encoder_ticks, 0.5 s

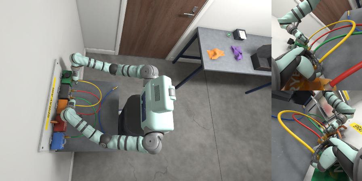R joints 49 23 8 62 103 -126 -39, 565 -244 143, 14 5 -99, 1 100 6, 0, tips 16 29 90, 16 46 92, 6 38 53. L joints 65 9 -32 52 94 -84 -34, 566 -50 144, 14 -5 -99, 1 100 -5, 1, tips 16 -29 90, 16 -46 92, 6 -38 53. Torso joints 331. Base. Camera 334 251 1391, -18 -33 -93, -98 1 19
2607,2315,2136,2751,3216,612,1607,0,16,29,90,16,46,92,6,38,53,2792,2154,1684,2644,3119,1088,1662,1,16,-29,90,16,-46,92,6,-38,53,331,0,0,2048

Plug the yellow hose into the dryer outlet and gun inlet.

2600,2317,2133,2769,3226,606,1620,0,17,51,75,21,25,74,6,37,53,2782,2161,1681,2670,3116,1084,1680,0,18,-51,75,21,-25,74,6,-38,53,330,0,0,2048
